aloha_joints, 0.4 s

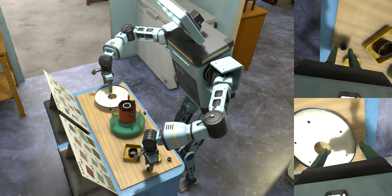R joints 96 57 -93 98 82 -78 42, 481 -337 84, 0 0 -100, 0 -100 0, 98. L joints 105 52 -111 87 -90 67 -143, 513 353 57, 0 0 -100, 1 -100 0, 33. Torso joints 473. Base. Camera 937 1118 1247, -36 -68 -64, -89 45 2
[1.840, 0.900, -1.942, 1.524, -1.578, 1.173, -2.499, 0.30, 1.673, 0.998, -1.629, 1.711, 1.428, -1.360, 0.730, 0.89, 0.473, 0.000, 0.000, 0.000]

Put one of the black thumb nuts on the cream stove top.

[1.841, 0.900, -1.942, 1.525, -1.578, 1.173, -2.498, 0.30, 1.630, 0.983, -1.637, 1.688, 1.400, -1.318, 0.730, 0.89, 0.473, 0.000, 0.000, 0.000]
